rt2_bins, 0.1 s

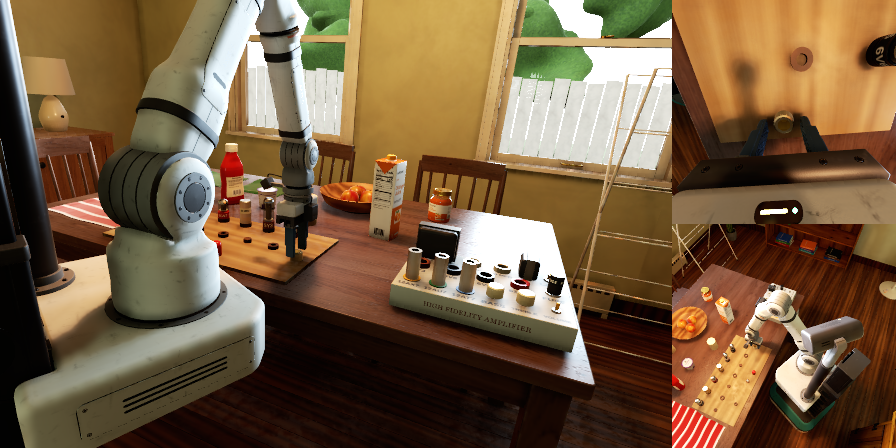R 412 158 37, 0 0 -100, 91 41 0, 46. Base. Camera -117 -536 400, 65 69 -32, 74 -67 6

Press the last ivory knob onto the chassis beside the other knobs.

0 128 128 126 128 128 128 148 128 128 128
